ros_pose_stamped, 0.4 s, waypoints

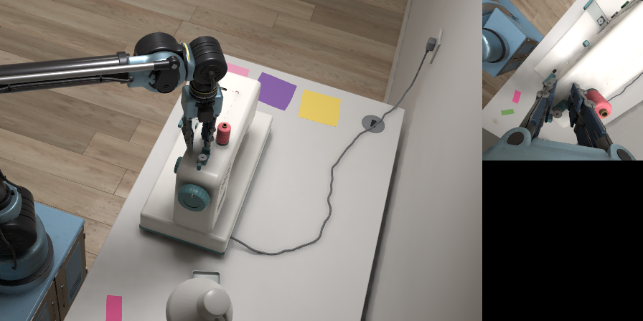R 654 243 1060, 0 0 -100, 84 53 0, 30. Camera 917 -823 2343, -9 63 -77, 95 29 13
pose: {position: {x: 0.6540, y: 0.2430, z: 1.0599}, orientation: {x: 0.482, y: 0.876, z: 0.000, w: 0.001}}
gripper: {position: 0.0303}

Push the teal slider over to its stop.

pose: {position: {x: 0.6545, y: 0.2348, z: 1.0599}, orientation: {x: 0.483, y: 0.876, z: 0.000, w: 0.001}}
